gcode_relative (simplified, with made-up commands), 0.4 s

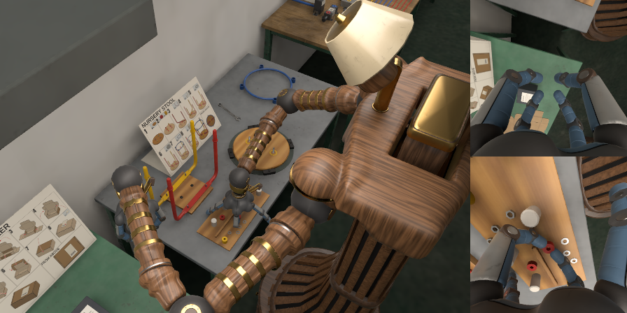R 439 58 11, 0 0 -100, -40 92 0, 17, tips 0 -18 162, 136 0 165, -1 19 162, -135 0 167. L 539 485 389, 0 0 -100, -50 -87 0, 39, tips 0 30 179, 30 0 179, 0 -29 179, -29 0 179. Base. Camera -85 923 1579, 35 -56 -75, -84 -54 1

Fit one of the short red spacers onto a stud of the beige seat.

T1 G91 G1 X1.1 Y-20.1 Z43.6 A-0.1 B0.0 C-0.5 S2.4
T1 M100 (index) -9.0 0.0 4.6
T1 M100 (ring) 6.9 0.0 4.1
T2 G91 G1 X0.0 Y0.0 Z0.0 A0.0 B0.0 C0.0 S39.8
